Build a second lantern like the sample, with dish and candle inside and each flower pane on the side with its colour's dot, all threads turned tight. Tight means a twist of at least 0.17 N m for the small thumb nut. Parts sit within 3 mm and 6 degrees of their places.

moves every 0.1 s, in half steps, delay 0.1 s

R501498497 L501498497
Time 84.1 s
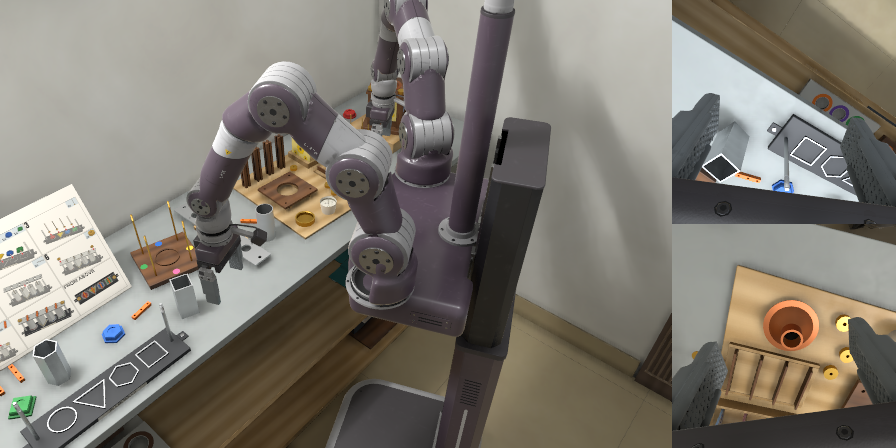C541 R528739620500600500468500405094e535622584 L437726463501600499468500405094e475611453

R501494497 L501494497
R502482499e500484500 L502482499e500484500
R502466499e500468500 L503468498e498468501
R502454499e502456499 L502456496e502458499
R502448496e501454494 L501450497e506456498
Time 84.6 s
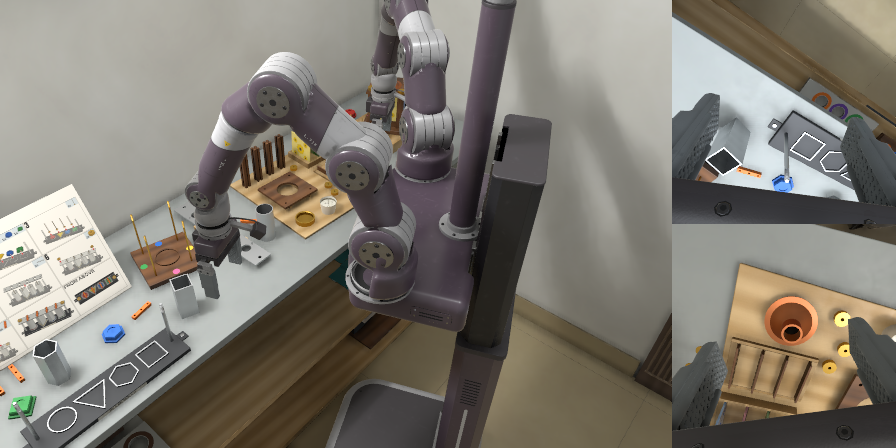C541 R528732620500600500468500405094e535616583 L437719463501600499468500405094e476605453

R502452496e501456497 L501454497e503458498
R501456497e500458500 L502458496e500458500
R501458497e500460500 L502458499e500458500
R502458499e500460500 L502460499e500460500
R502460499e501462502 L501462497e498462501
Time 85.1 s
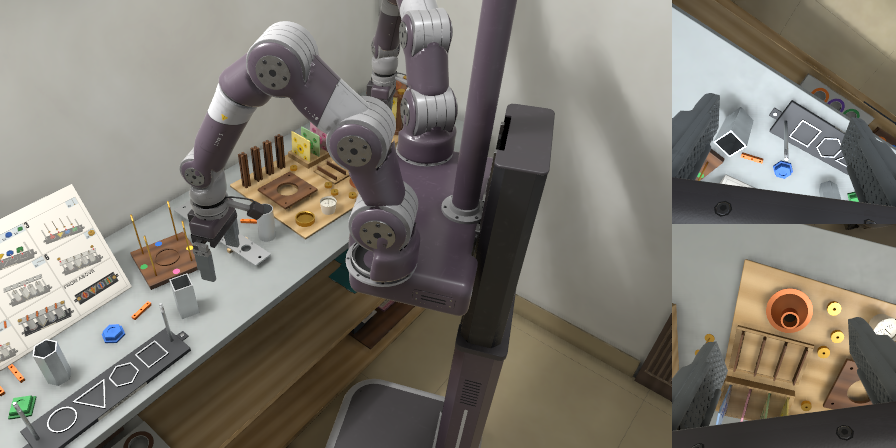C541 R528720620500600500468500405094e535604583 L437707463501600499468500405094e476594453

R501462497e499462503 L501462497e497462499
R501468497e499466506 L501468497e494464502
R501482497e499482506 L502484496e492478503
R502494499
L502498499
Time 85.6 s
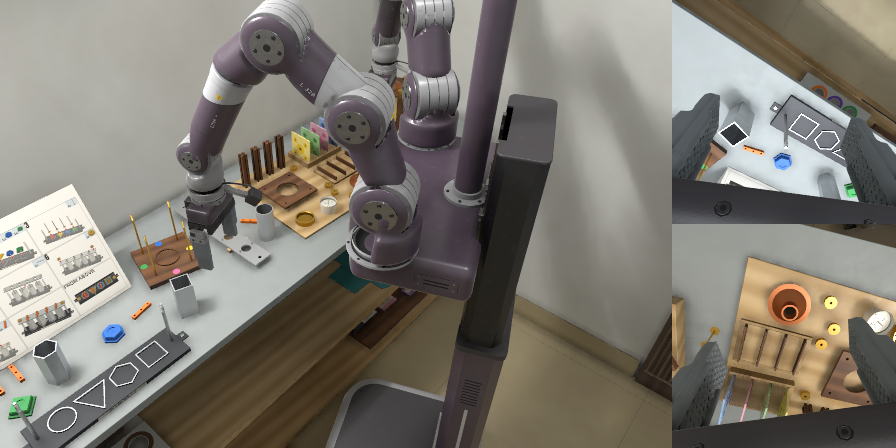C541 R528714620500600500468500405094e535597584 L437701463501600499468500405094e475587453

R502498496
hold
hold
B500500503
B500500509
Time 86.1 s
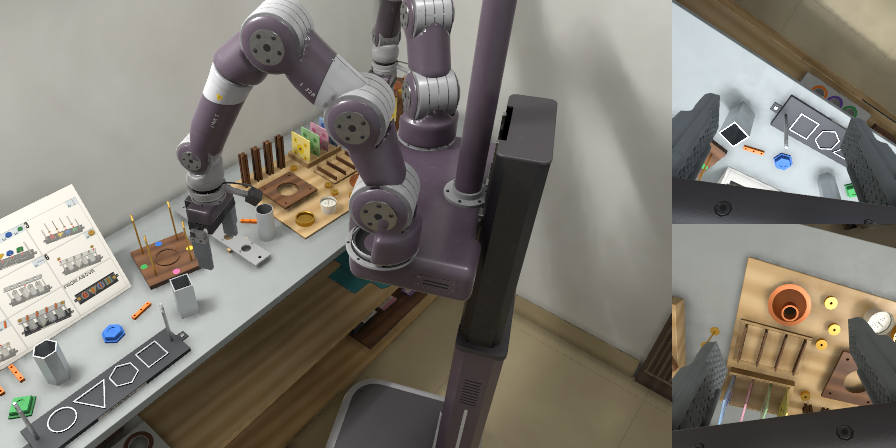C541 R528714620500600500468500405094e535597584 L437701463501600499468500405094e475587453

B500500518
B500500527
B500500535
B500501542
B500501550
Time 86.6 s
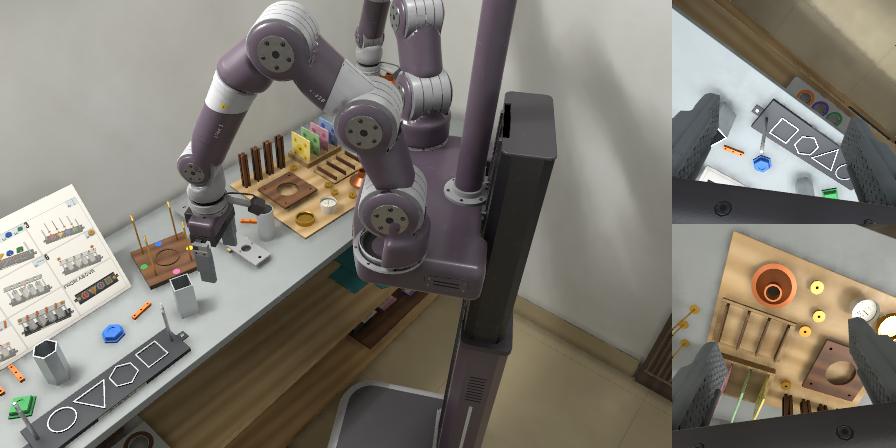C541 R512714617500600500479500402094e524597582 L440701451501600499479500402094e479587445

B499500556
B499500563
B500501567
B500501572
B499500575
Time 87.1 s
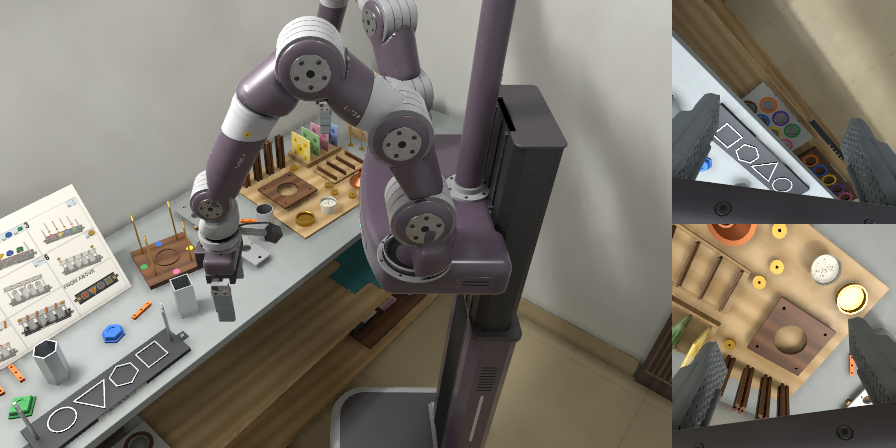C541 R481714605500600500503500400094e500597573 L451701426501600500504500400094e490586430

B499500578
B500501579
B500501580
B500501580
B499500580
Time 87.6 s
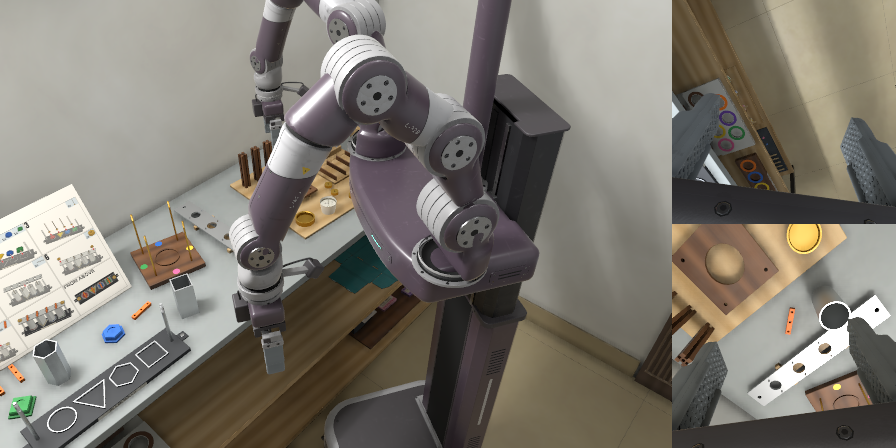C541 R446714579500600500534500406094e475597555 L473701400501600500534500406094e509586415

B499500577
B500501575
B500501571
B499500566
B500500560
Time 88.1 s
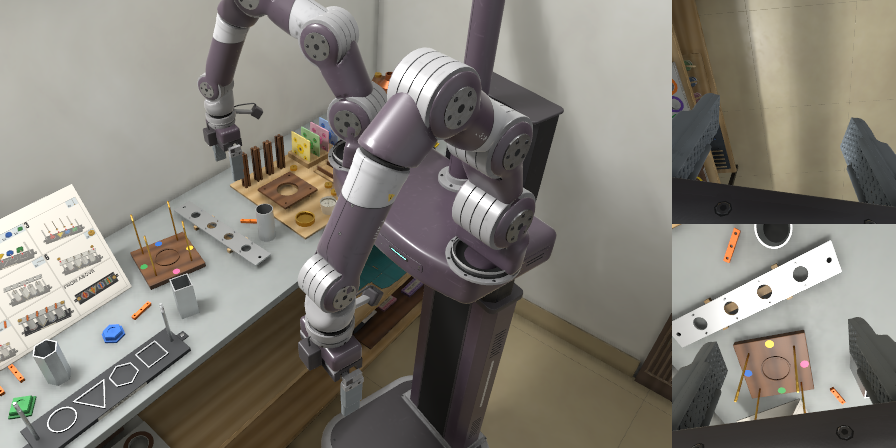C541 R424714548500600500558500419094e457597532 L498701382501600501558500419094e529586408

B500501555
B500501547
B500500540
B500500533
R502498501 B499500524
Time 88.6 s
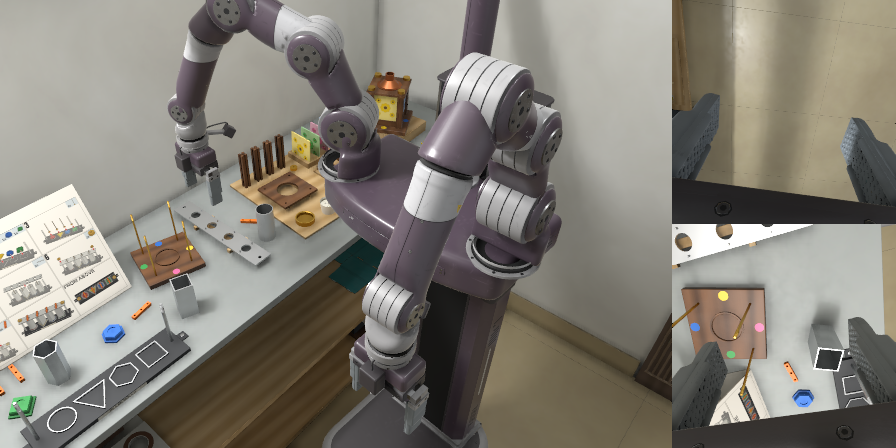C541 R414714525500600500571500430094e450597516 L517701376501600501572500430094e542586406

B500500515
B500500506
B499493501
B498479500
B498466500
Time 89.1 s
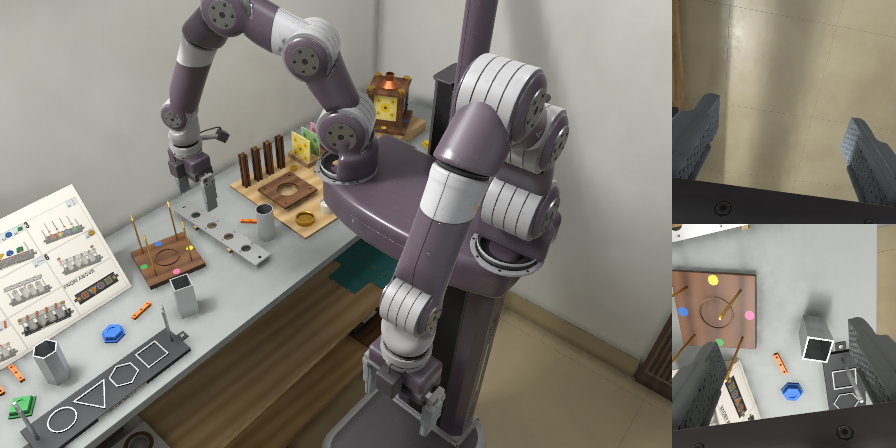C541 R411713523500600501573501432094e446597516 L518702377500600501574500432094e542586409

B497459500
B497460500
B498469500
B499485500
hold
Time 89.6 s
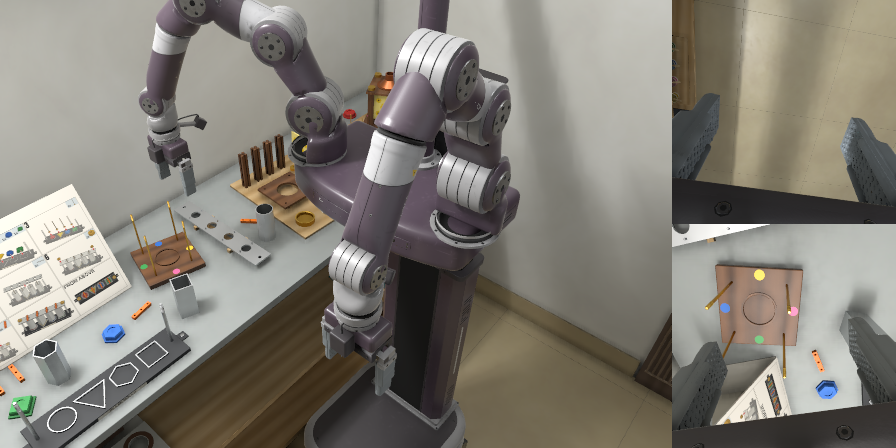C541 R396715539501600499573499432094e435597529 L503701392502600500574499432094e530587421

hold
hold
hold
hold
hold
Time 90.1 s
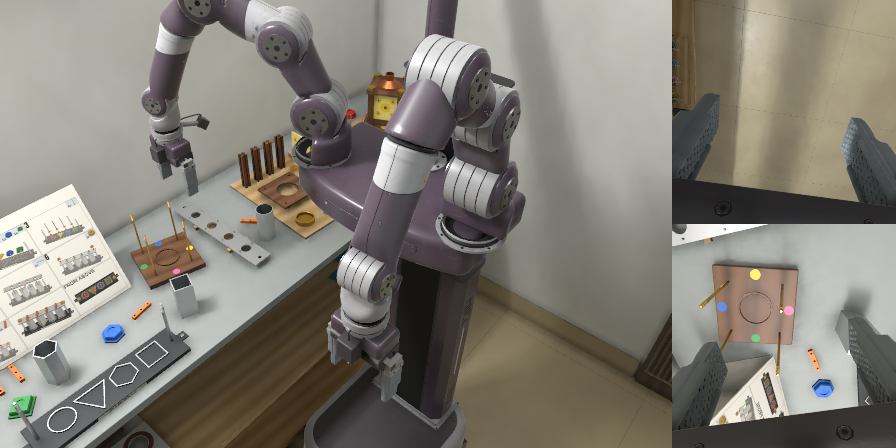C541 R398714537500600500573500432094e435597529 L505701390501600501574500432094e530586421

hold
L508500496
hold
hold
E488503
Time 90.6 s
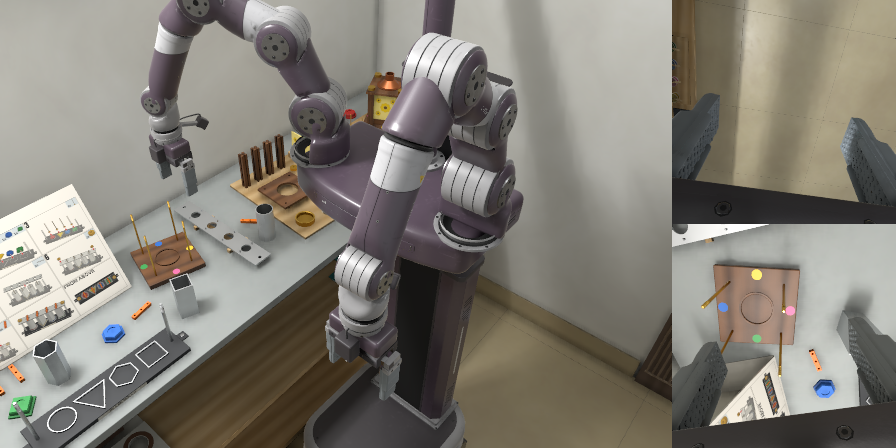C541 R399714537500600500573500432094e435597529 L505701390501600501574500432094e530587421

E462508
E429516
E397523
E374528
E362531
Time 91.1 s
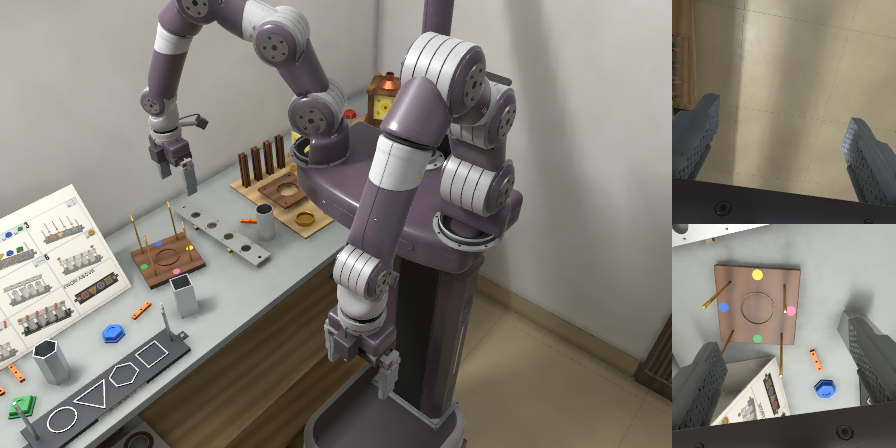C541 R398714537500600500573500432094e435597529 L505701390501600501574500432094e530586421

E363531
E377527
E404521
E440513
hold
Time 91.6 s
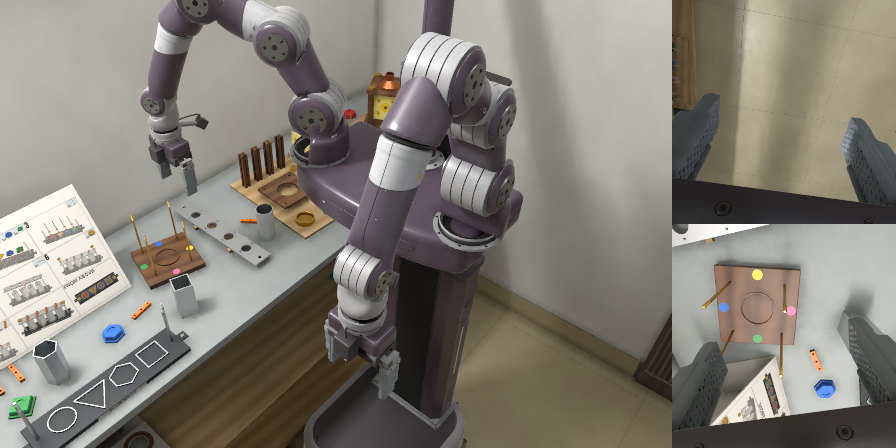C541 R398714537500600500573500432094e435597529 L505701390501600501574500432094e530586421

hold
hold
hold
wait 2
R510498524500514500460
R519498551500528500460
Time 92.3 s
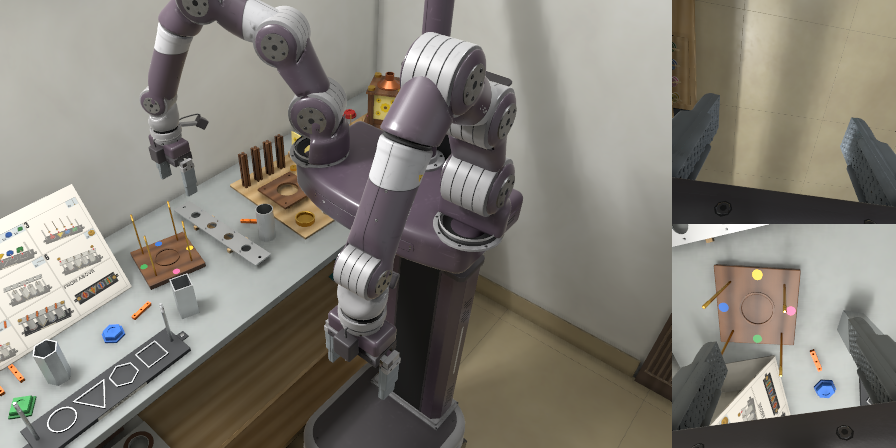C541 R398714538500600500572500431088e435597530 L505701390501600501574500432094e530586421

R528498578500542500463
R534498599500554500500
R536498607500560500500
R538498611502562499500
R538498611503562501500
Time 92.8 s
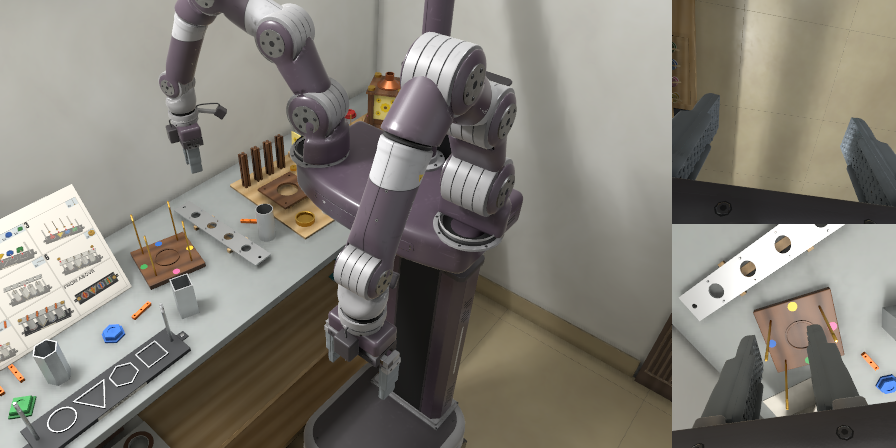C541 R406714562500600499533499406036e440598546 L505701390501600501574500432094e530587421

R537498609503560501500
R536498612502562499500
R538498611502562499500
R538498611502562499500
R536498612502562499500
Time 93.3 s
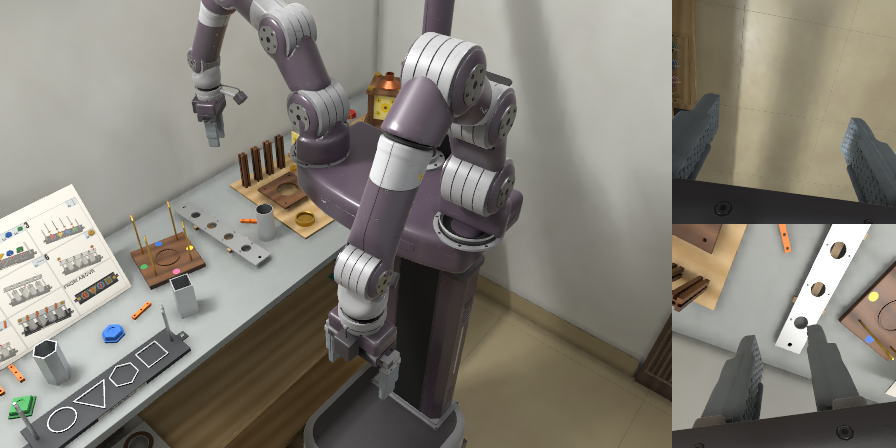C541 R416714592500600499476499403036e447603562 L505701391501600501574500432094e530587421

R536500612504560498500
R535510605502558499500
R528542582503546501500
R520576557504532500500
R510590529502516499500
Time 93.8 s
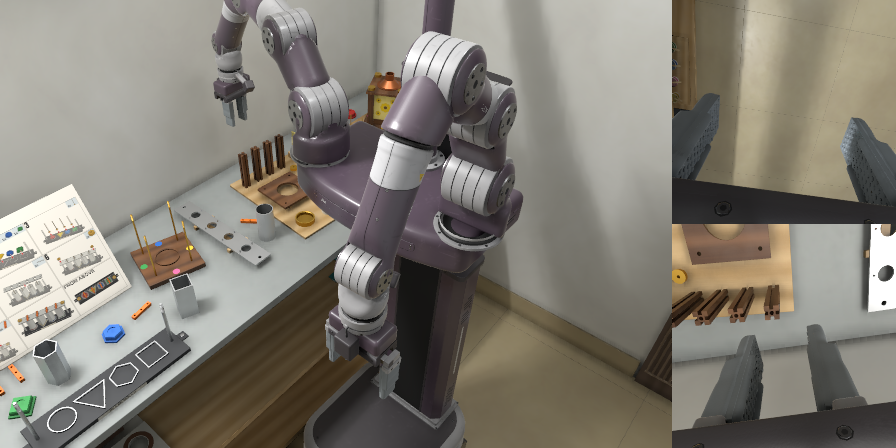C541 R425721619500600499431499427036e451618577 L505701391501600501574500432094e530587421

R502588508
R502568499
R501542497504500500500
R501520497
hold
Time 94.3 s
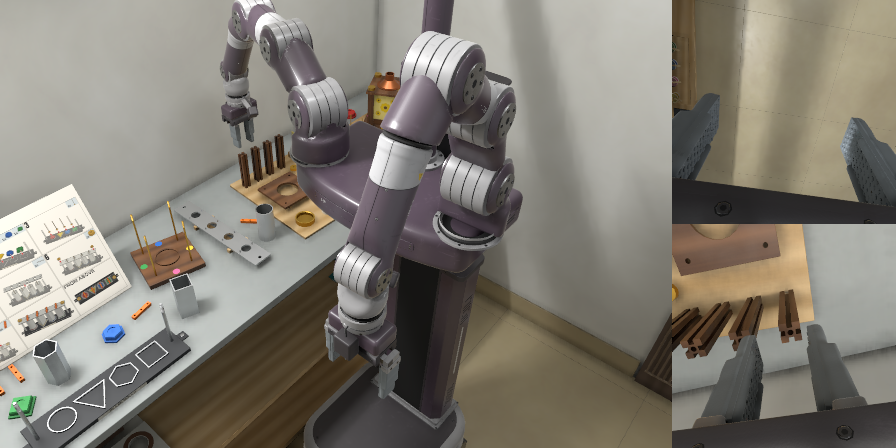C541 R426739621500600499428500431036e449630581 L505701391501600501574500432094e530587421

R500498500501500502500
hold
hold
hold
hold
R503496496
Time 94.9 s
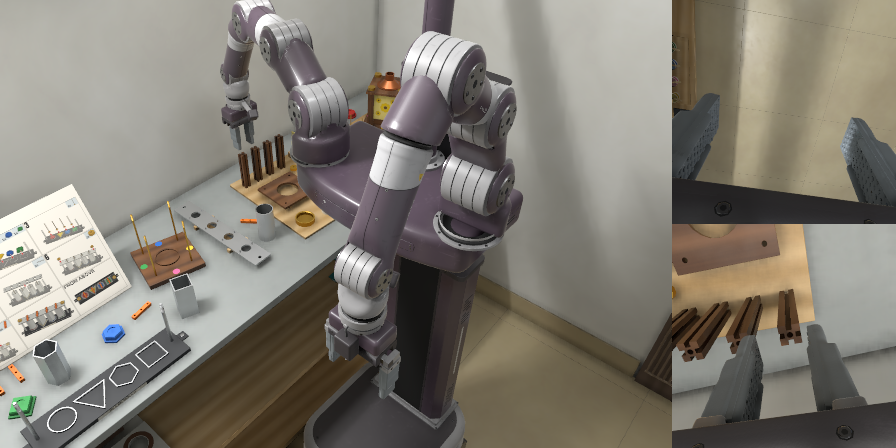C541 R426739621500600500428500431036e449630581 L505701391501600500574500432094e530587421

hold
hold
R502496499
hold
hold
R494520501
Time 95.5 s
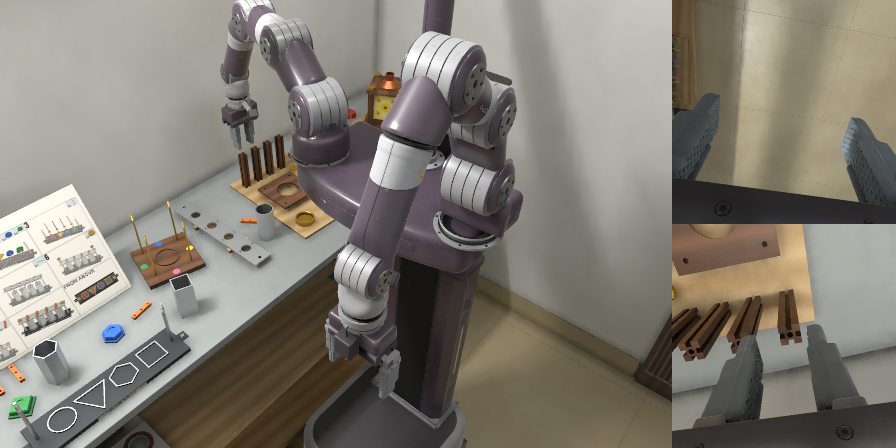C541 R426739621500600500428500431036e449629581 L505701391501600500574500432094e530587421

R487540505500502500500
R489546505
R496542502
R502536499
R502528499
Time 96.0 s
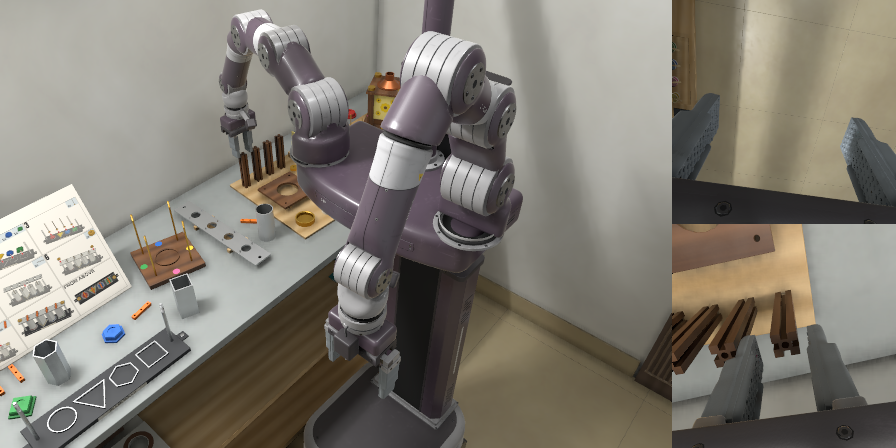C541 R424750622500600499427500431036e447641583 L505701391501600500574500432094e530587421

R501514497
R501502497
hold
hold
R502498499500500500464
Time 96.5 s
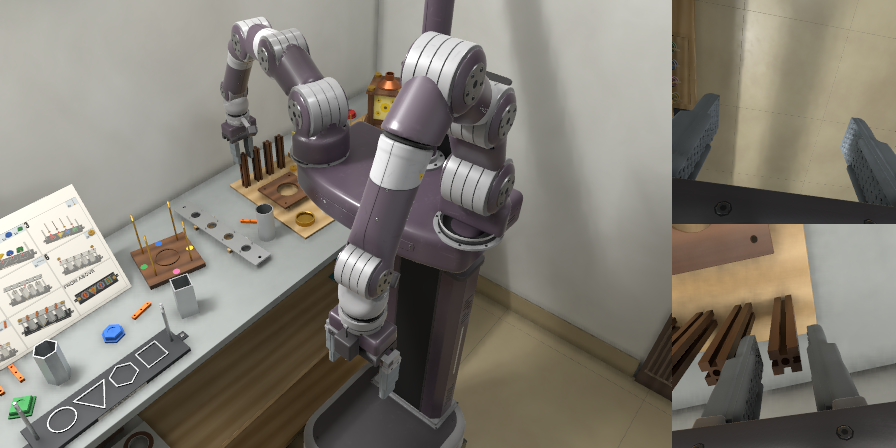C541 R424753622500600500427500431036e447642583 L505701391501600501574500432094e530587421

hold
hold
hold
R502490499
R502474499
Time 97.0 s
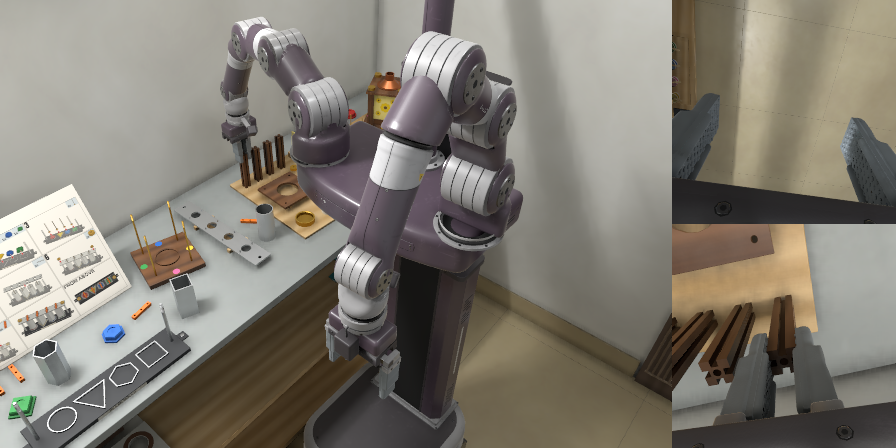C541 R424752622500600500427500431019e447642583 L505701391501600500574500432094e530587421

R501460497
R501450497
R502432499
R502410499
R502396499
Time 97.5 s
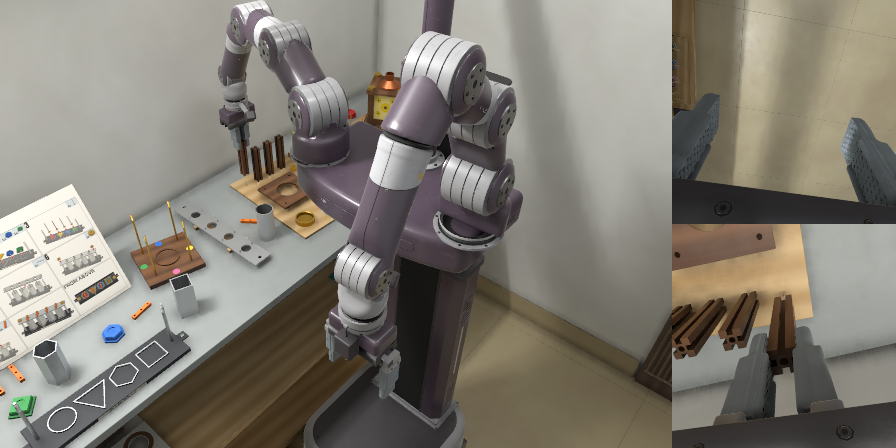C541 R424735622499600500427500431019e448628581 L505701391501600500574500432094e530587421

R502390499
R498396487
R494404470499502498500
R488430441499504498500
R481464409498506501500
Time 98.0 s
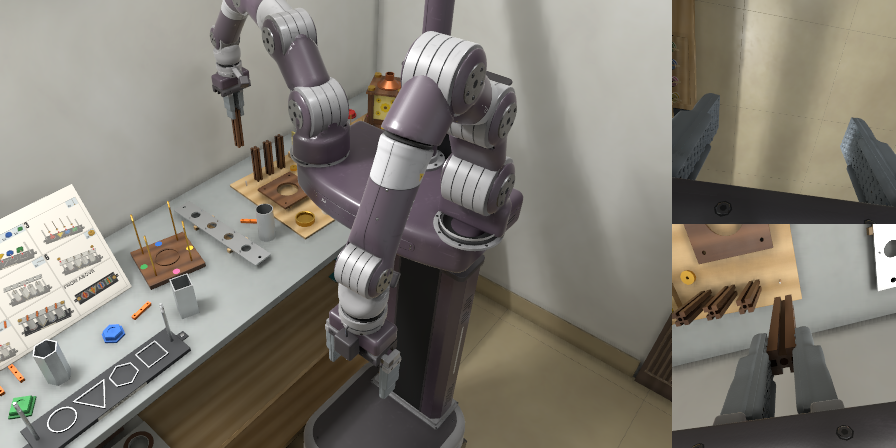C541 R422710616500600501426500432019e451608571 L505701391501600500574500432094e530587421

R475488389498506501500
R473496384497506499500
R474498386497506499500
R476500386498506501500
R476500386498506501500
